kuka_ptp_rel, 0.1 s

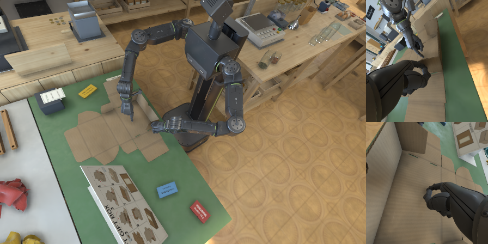R joints 88 13 -113 64 102 -52 -10, 575 -33 29, -18 -29 -94, 49 80 -34, 0, tips 28 66 79, 24 94 102, 4 34 53, -8 32 49, -18 31 46. L joints 60 56 -72 100 88 -52 -26, 510 185 60, 1 0 -100, -47 89 0, 0, tips 28 -65 80, 23 -92 102, 4 -34 54, -8 -31 49, -19 -32 46. Torso joints 692. Base. Camera 842 604 1036, -42 -34 -84, -79 59 16

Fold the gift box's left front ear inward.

L: PTP_REL {A1 0.68, A2 -2.35, A3 -0.32, A4 -2.03, A5 0.90, A6 -2.28, A7 -3.24}
